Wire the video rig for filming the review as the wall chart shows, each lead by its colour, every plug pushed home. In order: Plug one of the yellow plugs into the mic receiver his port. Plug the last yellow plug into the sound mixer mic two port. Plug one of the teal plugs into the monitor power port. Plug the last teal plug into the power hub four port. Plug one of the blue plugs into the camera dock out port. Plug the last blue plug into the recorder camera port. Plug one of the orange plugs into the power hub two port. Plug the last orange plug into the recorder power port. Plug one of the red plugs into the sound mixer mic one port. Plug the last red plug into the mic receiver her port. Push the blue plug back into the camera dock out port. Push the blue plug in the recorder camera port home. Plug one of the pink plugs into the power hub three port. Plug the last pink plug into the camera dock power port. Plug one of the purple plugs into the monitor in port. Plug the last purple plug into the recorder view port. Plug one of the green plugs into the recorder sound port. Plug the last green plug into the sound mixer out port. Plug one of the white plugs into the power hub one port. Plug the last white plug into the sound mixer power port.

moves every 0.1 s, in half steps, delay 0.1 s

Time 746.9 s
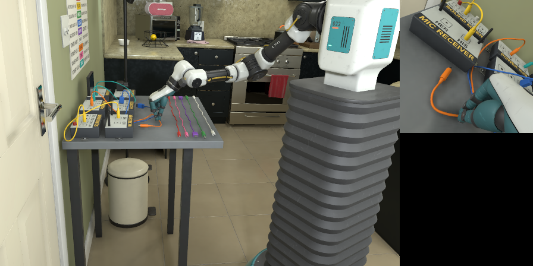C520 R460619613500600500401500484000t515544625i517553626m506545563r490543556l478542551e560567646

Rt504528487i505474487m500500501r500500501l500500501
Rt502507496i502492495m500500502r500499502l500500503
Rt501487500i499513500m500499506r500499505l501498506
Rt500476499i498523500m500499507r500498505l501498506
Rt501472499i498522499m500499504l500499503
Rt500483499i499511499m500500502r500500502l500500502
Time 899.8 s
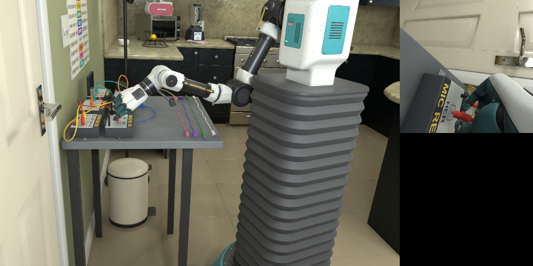C520 R428608573433570525469504405007t515531625i515563626m506544570r490541563l478540558e540586605

R501470502m500500502
R503474500m500500502r500499501l501500501
Rm500500502r500499501
Rm500500502
hold
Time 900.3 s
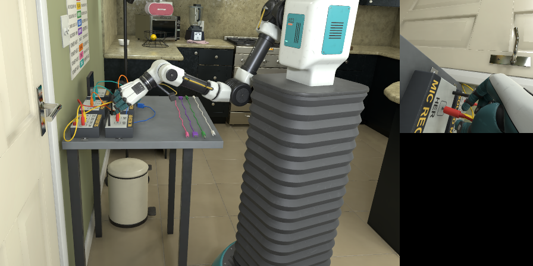C520 R428602574433569525469504405007t515531625i515563626m506544573r490540566l479539559e539586605

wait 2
Rt500506500i501493500
hold
Rt500506500i501492500
R503498500t500506499i501493499
Rt500505498i501493497
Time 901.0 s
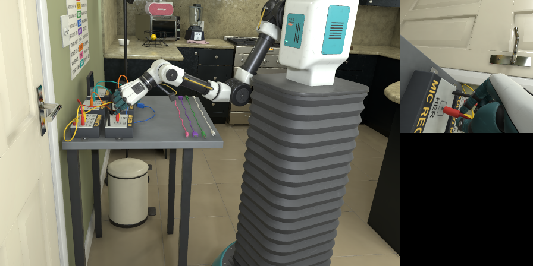C520 R428603574433569525469504405000t515536625i516556627m506544574r490540566l479539559e539586605

Rt501514495i502485494m500500497r500500498l500500498
Rt502521492i504478491r500500497
Rt502523491i504477490m500500497l500500497
Rt502523491i504476490m500500497r500500497
Rt502524490i505476489m500500497r500500497l501500498
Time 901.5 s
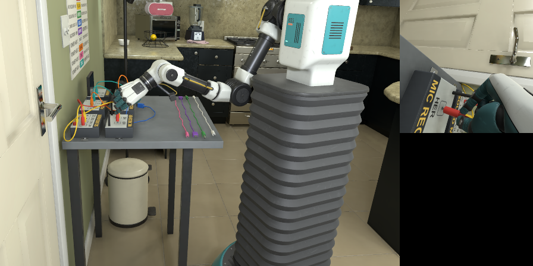C520 R428602574432569525469504405000t516538624i517554626m506544570r491540563l479540556e539586605

Rm500500497r500500497l501501498
Rm500500497r500500497l500501498
Rm500500497l500500498
Rm500500497r499501497l500500498
hold
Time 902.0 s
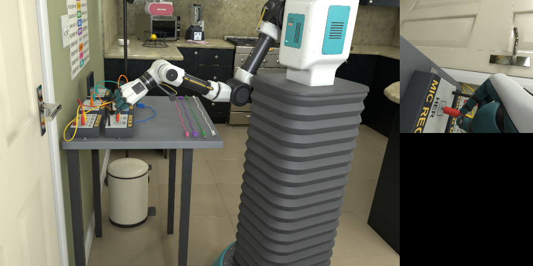C520 R428603574432569525469504405000t515538624i516554626m506544566r491540559l479540553e539586605

Rm500501498l500501498
hold
Rm500501498r500501499l500501499
R502500499
R502504499
R503508498r500502499
R505514496
hold
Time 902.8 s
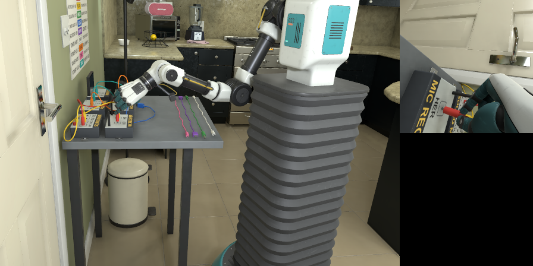C520 R428603574432569525469504405000t515538624i516554626m506545563r490542556l478542551e539586605

hold
R503510500
hold
hold
R501514502
R501518502
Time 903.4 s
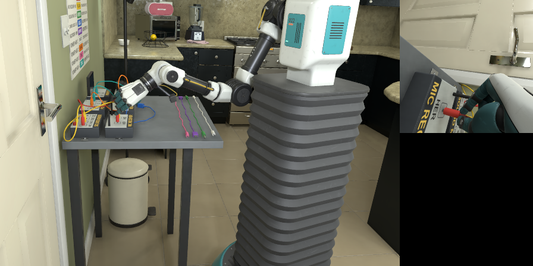C520 R428603573432569525469503405000t514538624i516554626m506545563r490543556l478542551e540586605

R504520502
R504522502
hold
hold
hold
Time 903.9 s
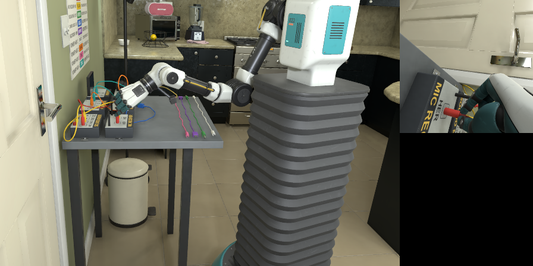C520 R428605573432569525469503405000t514538624i516554626m506545563r490543556l478542551e540586605

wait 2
R503510500
R503506500
R503502500
R503500500
R503498500
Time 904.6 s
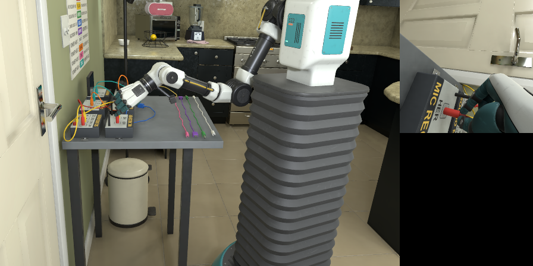C520 R428604573432569525469504405000t514538624i516554626m506545563r490543556l478542551e540586605

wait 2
Rt503521491i504478490m500500501r500500501
Rt502509496i502491495m500500502r500499504l501499503
Rt501495500i500505499m500499506r500497508l501498507
Rt500491500i498510499m500499509r500498505l500498505
Rt500490501i498511500
